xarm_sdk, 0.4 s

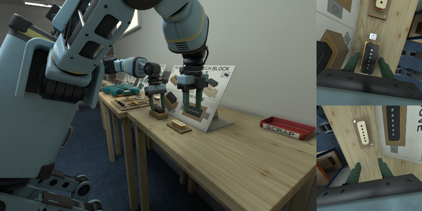R 459 -406 119, 1 -1 -100, 99 -16 1, 50. L 500 -148 51, -4 -24 -97, -99 17 0, 57. Base. Camera 17 -741 285, 61 74 -28, 77 -64 -3
right.set_servo_cartesian([458.6, -405.5, 118.9, 179.4, 0.4, 80.8])
right.set_gripper_position(383)
left.set_servo_cartesian([499.7, -147.5, 50.7, 180.0, -14.4, -99.6])
left.set_gripper_position(440)
base.move(0.0, 0.0, 0.0)

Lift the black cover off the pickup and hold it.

right.set_servo_cartesian([458.6, -405.6, 118.9, 179.4, 0.4, 80.8])
left.set_servo_cartesian([499.4, -147.4, 50.9, 180.0, -14.4, -99.1])
left.set_gripper_position(131)
base.move(0.1, 0.0, 0.0)
